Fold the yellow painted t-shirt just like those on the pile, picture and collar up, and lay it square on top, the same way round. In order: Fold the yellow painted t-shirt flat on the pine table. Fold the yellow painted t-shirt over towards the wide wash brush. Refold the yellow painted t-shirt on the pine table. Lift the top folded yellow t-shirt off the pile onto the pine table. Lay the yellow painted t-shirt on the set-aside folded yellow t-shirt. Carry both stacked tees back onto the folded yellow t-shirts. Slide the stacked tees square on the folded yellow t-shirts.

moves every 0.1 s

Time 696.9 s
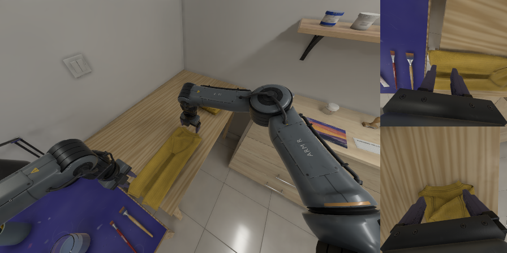C551 R499650372501598518584509447090e554560316 L432647293513599509554486583036e391558224 E470550

R482501484500498500500 L488500479499498500500 B510488490
R483500484500498500500 L488500481500498500500e488497480 B509488491
R484500486500498500500 L489500482500498500500 B508489491
R486500487 L491500482 B508490491
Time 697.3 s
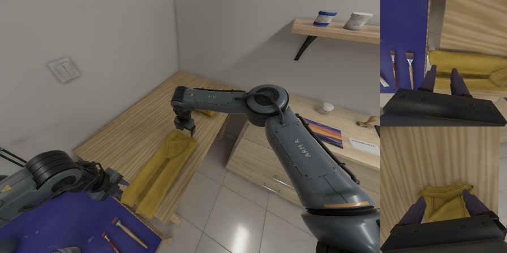C551 R492650365500598518586509449090e551559315 L426646285513599509551486585036e386557216 E470550

R487500488499499500500e491495497 L492501484500499500500 B507492492
R489500490499499500500e492497498 L492500488 B506493494
R491500491500499500500e495499499 L493500490500499499500 B505494495
R494501493500499500500 L496500492 B504495497
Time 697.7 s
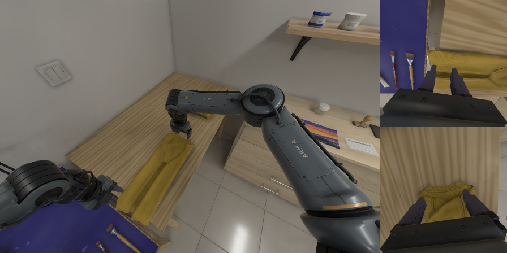C551 R487651361500598517586509450090e547559315 L423646279513599509550485586036e382557210 E470550

R496500497 L498501494499499500500 B502497498
R498500498
hold
hold
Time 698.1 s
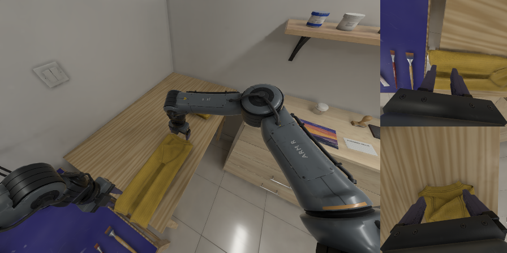C551 R485651360500598517587509451090e547558314 L422647278513599508549486586036e382557209 E470550

hold
hold
R500503501500500499494
R500507501499500499500
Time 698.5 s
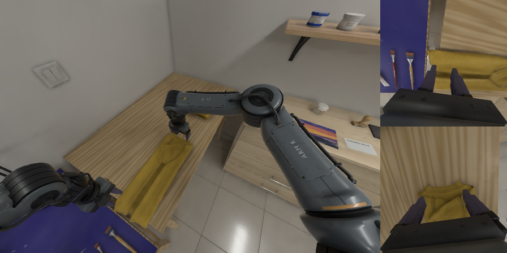C551 R486651360501598517587508451090e546559314 L422647278513599508549486586036e382557209 E470550

R499509500499500499500
R499510501499500499500
R500511501499500498500
R500511502499500498500
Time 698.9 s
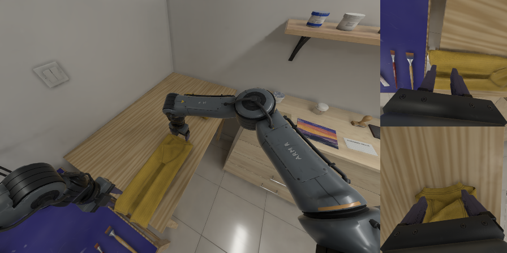C551 R485656360503599516587505451084e543562314 L422647278513599508549486586036e382557209 E470550

R499511502499500498500
R500512502499500498500
R500511502499500498500
R499510501499500499500
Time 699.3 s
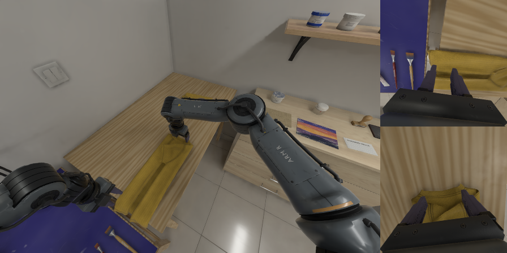C551 R485660361506599514587502451084e538565313 L422647278513599508549486586036e382557209 E470550

R500509501499501499500
R500507501499500499500
R500504501
hold
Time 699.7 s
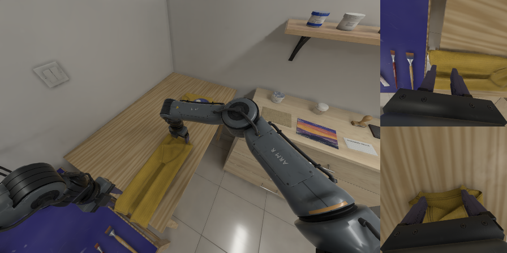C551 R485664361507599512587500451084e536568312 L422647278513599508549486586036e382557209 E470550

hold
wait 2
R500501500
R500503501
R500503501
